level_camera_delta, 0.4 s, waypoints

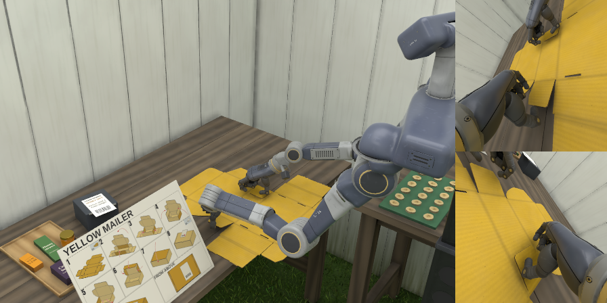R 100 1094 1585, -16 98 7, -98 -17 7, 28, tips 15 17 106, 16 77 108, 6 44 75, -10 40 66, -22 39 59. L -40 1072 1396, -11 98 14, -9 13 -99, 29, tips 16 -17 107, 16 -77 108, 6 -44 74, -10 -40 66, -21 -39 60. Base. Camera 1904, 0 50 87, 100 0 0

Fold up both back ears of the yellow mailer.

R500504499500500501502t501498501i500500500m500500500r500500500l500500500 L507522509506499500499t500500499i499500501m500500499r500500500l500500500 B500500500
